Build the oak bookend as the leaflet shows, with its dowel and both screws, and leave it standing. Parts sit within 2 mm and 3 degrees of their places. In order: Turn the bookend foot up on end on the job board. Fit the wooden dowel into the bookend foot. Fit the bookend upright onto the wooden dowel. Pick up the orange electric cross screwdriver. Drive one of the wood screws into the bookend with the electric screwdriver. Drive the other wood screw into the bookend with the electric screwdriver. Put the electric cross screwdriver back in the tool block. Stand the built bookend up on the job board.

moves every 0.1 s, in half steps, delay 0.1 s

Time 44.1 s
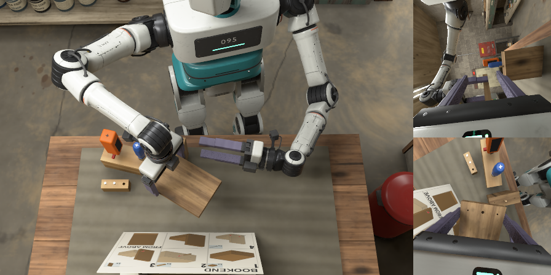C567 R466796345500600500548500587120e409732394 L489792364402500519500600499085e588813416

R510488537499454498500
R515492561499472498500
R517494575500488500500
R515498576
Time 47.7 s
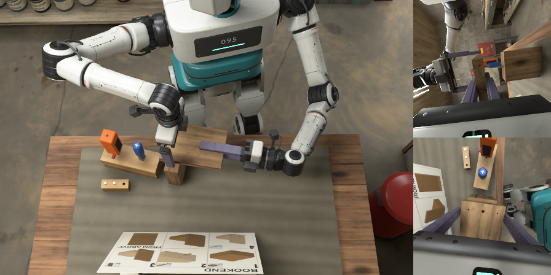C567 R471793368500600500519500598128e403730400 L489792364402501519501600500019e588813416

R493432503500500500460
R486422503500500500460 L500498500497500503500
R486432503e504486511 L500498500483500505500
R488452503501500502460e504492505 L500498500464500508500
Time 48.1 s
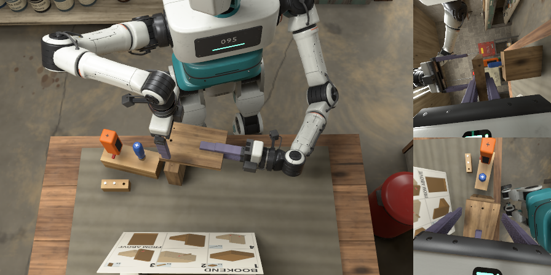C567 R469778368501600500519500598109e404726403 L489792364402500519500600497019e588813416

R494474500501500502460 L500498500441500513500
R498492501500500500460 L500498500421500518500e489510504
R499500503500500500472 L501498502413500519500
L500498500410500518500
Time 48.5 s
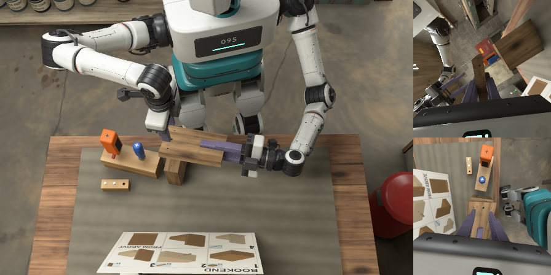C567 R468773369500600500519500598030e404725404 L490792364402500519490586450019e586815416

R500500500 L498498501409500519500
L500498500409500519500
L500498500409500519500
L500498500407500520500e488508503
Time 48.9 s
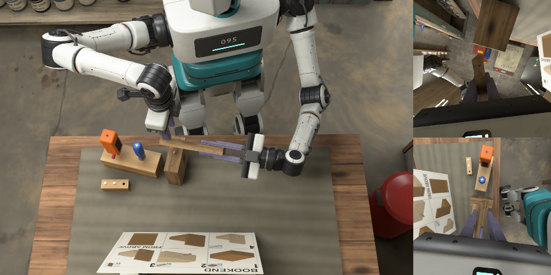C567 R468773369500600500519500598030e404725404 L489792364402501519483540410019e582817417

L500500500407500521500
L500498500409500521500
R500500500 L498498501409500519500
L498498501409500519500
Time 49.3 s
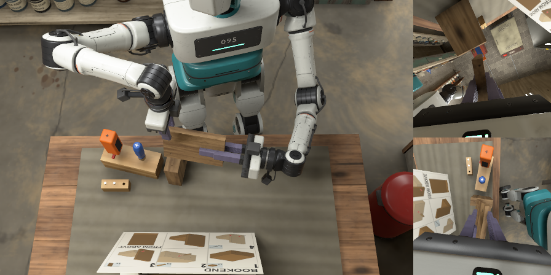C567 R468773369500600500519500598030e404725404 L490792364402500519482461410019e578819418

L501498502409500519500
R500504500 L500500500409500519500e493504503
R500522500 L500502500409500519500
R500542500 L500508500413500519500
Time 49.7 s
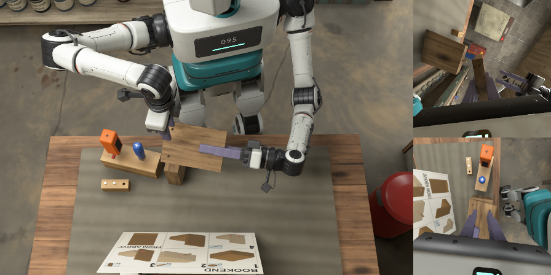C567 R468774369500600500519500598030e404725404 L489792364402501519491410457019e576820418

R500560500 L498532501435500515500
R500572500 L498554501459500510500
R500576500e487528488 L501560502481500505500
R501572502e489528487 L500550500494500502500
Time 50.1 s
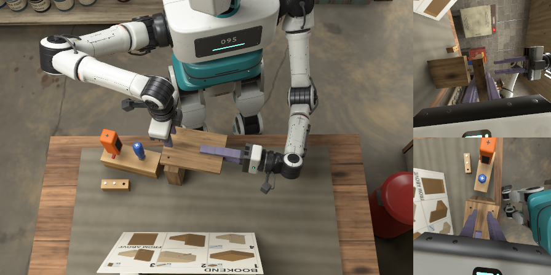C567 R468788369500600500519500598030e402728402 L489801365402500519500400499019e573823420

R501560502e492522490 L500528500
R500544500e495516493
R500522500
hold
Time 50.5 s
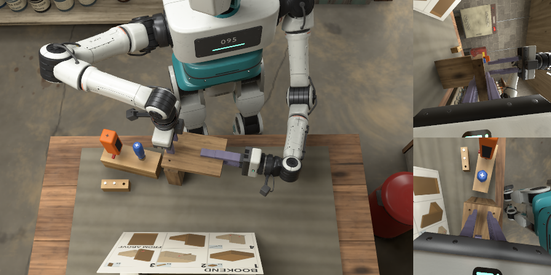C567 R468800369500600500519500598030e400733400 L489806365402500519500400500019e572825422

hold
hold
R500500500
hold
hold
L500496500
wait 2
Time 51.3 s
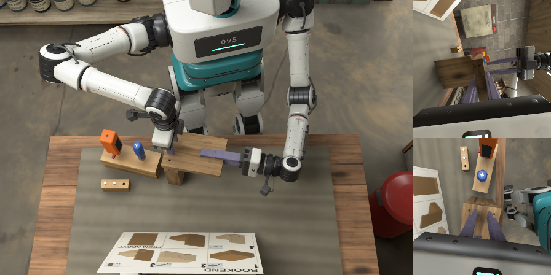C567 R468800369500600500519500598030e400734400 L489806365402500519500400500019e573825422

hold
R502506499 L502506499
R502514499 L504512500498498501500
R501518497 L503512501
R499516498 L500510500501498502500
